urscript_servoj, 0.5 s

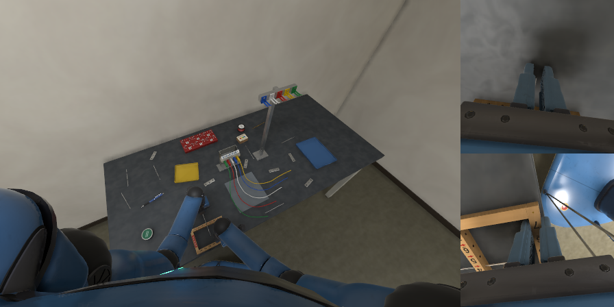R joints -54 4 68 0 -72 -69, 288 66 16, 0 0 -100, -84 -54 0, 14. L joints -1 0 72 0 -72 -146, 410 210 16, 0 0 -100, 54 -84 0, 13. Torso joints 831. Base. Camera 104 10 988, 59 8 -80, 13 -99 0
servoj([-0.9368, 0.0647, 1.1843, -0.0026, -1.2507, -1.2034]) # right
rq_move(218) # right
servoj([-0.0161, 0.0024, 1.2572, 0.0026, -1.2567, -2.5541]) # left
rq_move(220) # left
set_torso([0.831])
set_base([0.000, 0.000, 0.0000])

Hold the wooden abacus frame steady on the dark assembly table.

servoj([-0.9364, 0.0648, 1.1836, -0.0016, -1.2498, -1.2045]) # right
rq_move(254) # right
servoj([-0.0226, -0.0100, 1.2698, 0.0026, -1.2572, -2.5473]) # left
rq_move(254) # left
